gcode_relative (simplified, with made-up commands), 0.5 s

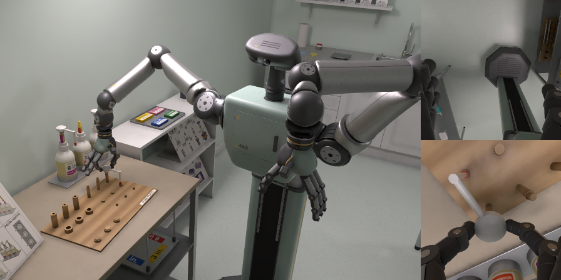R 227 -669 88, 4 -1 -100, 96 -26 4, 33, tips 0 -27 144, 23 94 136, 0 24 146, -23 93 137. L 425 233 420, 0 0 -100, 0 -100 0, 126, tips 0 76 145, 23 -74 147, 0 -74 147, -23 -74 147. Base. Camera 1174 481 940, -75 -49 -44, -56 82 5

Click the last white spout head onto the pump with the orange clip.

T1 G91 G1 X-22.2 Y-10.8 Z56.0 A0.0 B0.0 C-0.5 S18.6
T1 M100 (index) 0.0 -11.1 6.0
T1 M100 (ring) 0.0 -2.4 1.5
